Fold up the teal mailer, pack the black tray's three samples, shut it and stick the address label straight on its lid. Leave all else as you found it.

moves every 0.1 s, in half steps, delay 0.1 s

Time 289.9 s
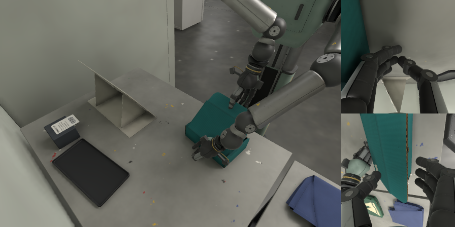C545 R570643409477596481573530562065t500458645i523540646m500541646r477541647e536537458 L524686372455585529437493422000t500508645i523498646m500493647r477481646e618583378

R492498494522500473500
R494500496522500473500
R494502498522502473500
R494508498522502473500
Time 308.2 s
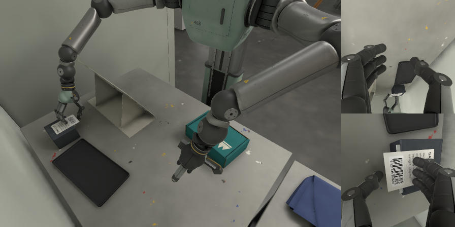C545 R372673419491589455435460436055t500462645i523535647m500535646r477536646e418572507 L506652333466594500446480418044t500532645i523470647m500470646r477469647e595551354

hold
hold
R498500498496500504500
R494498496494500506500
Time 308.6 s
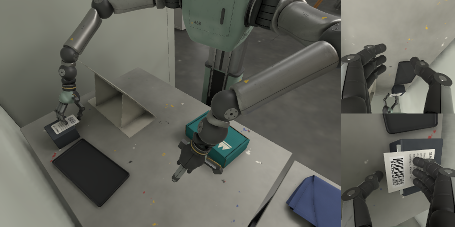C545 R372674419489588454435459436055t500462645i523535647m500535646r477536646e418573508 L506652333466594500446480418044t500532645i523470647m500470646r477469647e595551354

R492496496496500504500r500499501
R492496492
R495496490
R492496492e503500474
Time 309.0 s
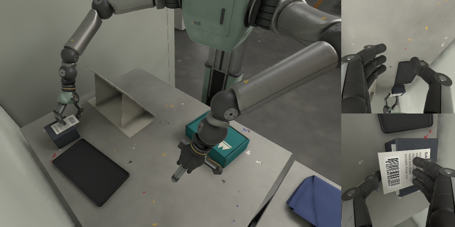C545 R370674418487586451436455438055t500462645i523535647m500535646r477535647e418574508 L505652333466594500446480418044t500532645i523470647m500470646r477469647e595551354

R492498492r500500499
R492498494
R498498496
hold
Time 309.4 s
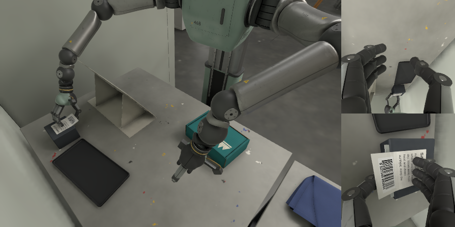C545 R368674416487586451436455438055t500462645i523535647m500535646r477535647e419574504 L506652332466594500446480418044t500532645i523470647m500470646r477469647e595551354

hold
hold
R504494502t500503500i500496500m500497500r500497500
R504492504t500507500i500493500m500493500r500493500
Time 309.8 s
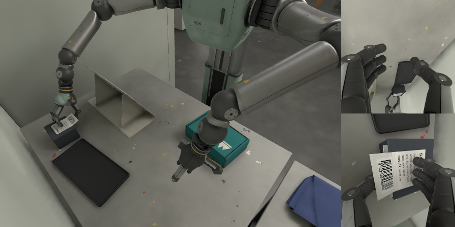C545 R368674415487586451436455438055t500462645i523535647m500535646r477535646e419574504 L506652333466594500446480418044t500532645i523470647m500470646r477469647e595551354

R506490506t500510500i500490500m500490500r500490500
R506490506t500512500i500488500m500488500r500488500
R506490504t500512500i500488500m500488500r500488500
R506492504t500512500i500489500m500489500r500489500
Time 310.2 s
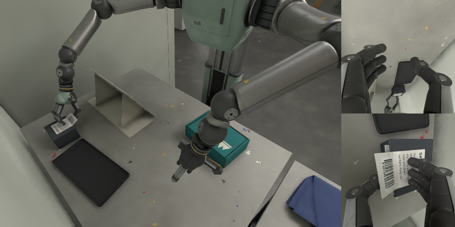C545 R369672416487586451436455438036t500471645i523524647m500525647r477525646e419573506 L506652333466594500446480418044t500532645i523470647m500470646r477469647e595551354

R506490504t500499500i500495500m500495500r500496500
R506488504i500496500m500496500r500496500
R508490504t500504498i500499499m500500499r500500499
R508492506t500511497i500496499m500497499r500497499
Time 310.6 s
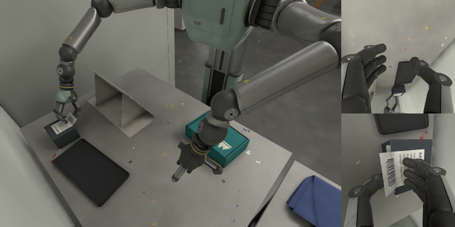C545 R370671417487586451436455438026t500473645i523517647m500517647r477518646e418571508 L506652333466594500446480418044t500532645i523470647m500470646r477469647e595551354

R508492506t500516495i500494498m500495498r500495498
R508492506t500501501i500500501m500499501r500499501
R508496508t500500502i500501501r500500501
R508498506t500496502i500502501m500502501r500502501
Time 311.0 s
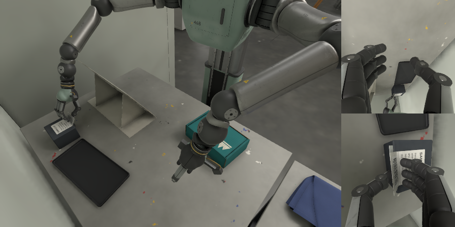C545 R371669418487586451436455438014t500483643i523513646m500514646r477515646e418571510 L506652332466594500446480418044t500532645i523470647m500470646r477469647e595551354

R508500504t500504499i500498499m500498499r500498499
R506500504t500502500i500501500m500501500r500500501
Rt500503499i500499499m500498500r500499500
Rt500506498i500498499m500497499r500497499
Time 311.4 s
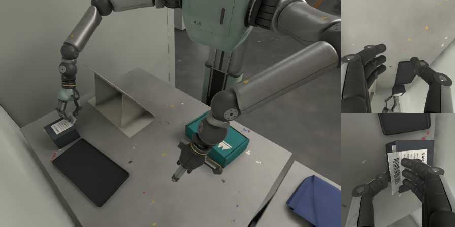C545 R372670419487586451436455438014t500483644i523514646m500515646r477515646e418570511 L506652332466594500446480418044t500532645i523470647m500470646r477469647e595551354

Rt500499501i500501500m500501500r500501500
Ri500502501r500501500
Rt500505501m500494499r500502501
Rt500508499m500493498
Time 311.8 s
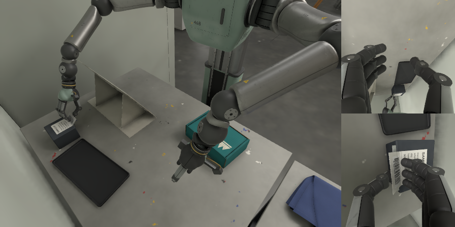C545 R372670419487586451436455438014t500484644i523515646m500515646r477515646e418571511 L506652333466594500446480418044t500532645i523470647m500470646r477469647e595551354

Rt500509498
Rt500510497m500493497
Rm500494498
Rt500508497m500494497
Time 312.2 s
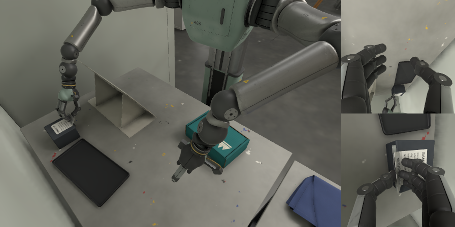C545 R372670419487586451436455438000t500492643i523515647m500508644r477516647e418571511 L506652332466594500446480418044t500532645i523470647m500470646r477469647e595551354

Rt500510496m500493497
hold
Rt500510496
Rt500510496
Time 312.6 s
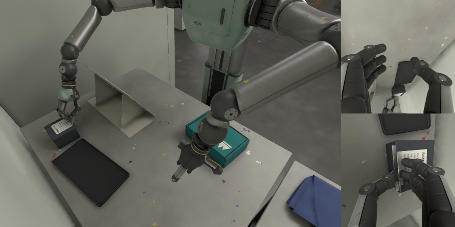C545 R372670419487586451436455438000t500495643i523515647m500509644r477516647e418571511 L506652333466594500446480418044t500532645i523470647m500470646r477469647e595551354

Rm500493497
Rt500509495
hold
R502496502
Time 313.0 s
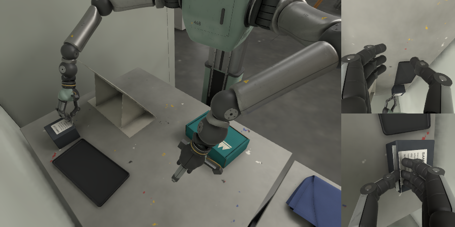C545 R372670419487586451436455438000t500497643i523515647m500511645r477516647e418571511 L506652332466594500446480418044t500532645i523470647m500470646r477469647e595551354

R504490502
R506482504
R506476506
R508472506
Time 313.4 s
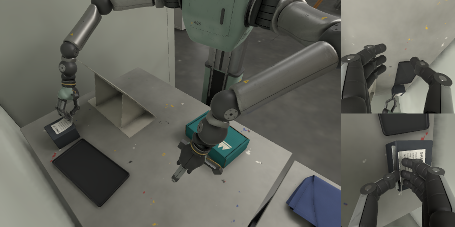C545 R372668420487586451436455438000t500497642i523515647m500511645r477516647e418570512 L505652332466594500446480418044t500532645i523470647m500470646r477469647e595551354

R510468507498500502500
R508464508e499480514
R510460509498500502500
R510456509
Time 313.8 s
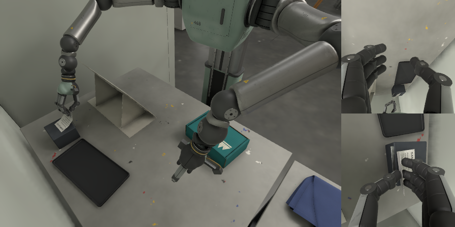C545 R374661421486585450437453438000t500498642i523515647m500511645r477516647e417566517 L506652333466594500446480418044t500532645i523470647m500470646r477469647e595551354

R510450507498500502500
R510446507
R510442507498500502500
R508440508
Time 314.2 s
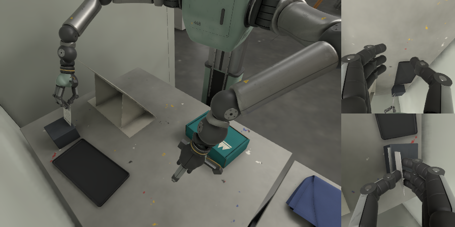C545 R375650423485585449437452439000t500498642i523515647m500511645r477516647e418562522 L506652333466594500446480418044t500532645i523470647m500470646r477469647e595551354

R508438506498500502500e503472514
R508440504e503472512
R506462504e502486506
R504484502e498500494
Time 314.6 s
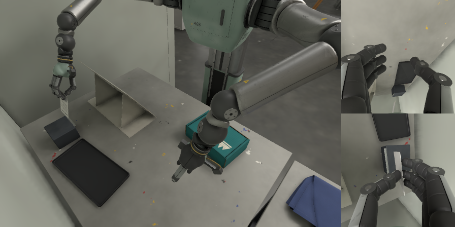C545 R376638424483583448438450440000t500498642i523515647m500511645r477516647e418557528 L506652333466594500446480418044t500532645i523470647m500470646r477469647e595552354

Re498502492
hold
hold
hold
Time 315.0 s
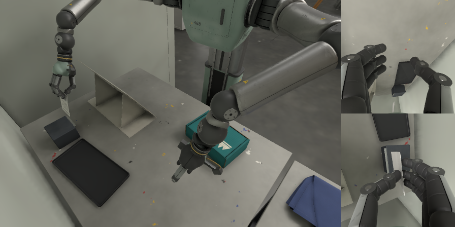C545 R376637424484584448438450440000t500498642i523515647m500511645r477516647e418556528 L505653332466594500446480418044t500532645i523470647m500470646r477469647e595551354

hold
R517466485
R534438466500498502500
R555444449498498504500
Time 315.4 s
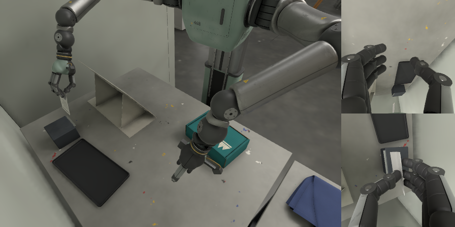C545 R379632421484584447438450440000t500498642i523515647m500511645r477516647e418555528 L505652333466594500446480418044t500532645i523470647m500470646r477469647e595551354

R571468440496498504500
R580484436496498504500e498488462
R582492436494498506500e499488454
R582494434494496506500
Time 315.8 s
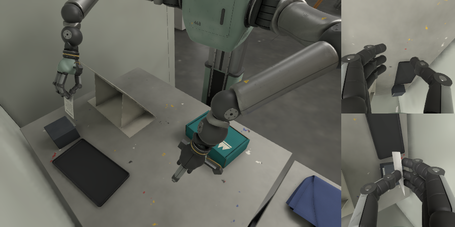C545 R394626408482582445441446440000t500498642i523515647m500511645r477516647e418552522 L506652332466594500446480418044t500532645i523470647m500470646r477469647e595551354

R582494436494496506500
R584492436494496506500
R586494437494496504500e506492434
R585496441494498504500
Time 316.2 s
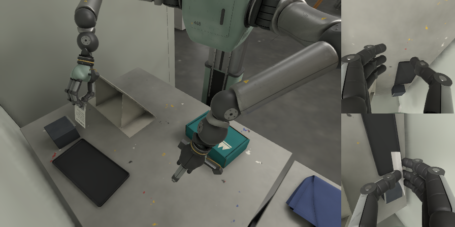C545 R412625394480578441444441441000t500498642i523515647m500511645r477516647e418551511 L506652332466594500446480418044t500532645i523470647m500470646r477469647e595551354

R587498443494498506500
R589502445494496508500
R591504449494496506500e518500423
R593508455494496506500
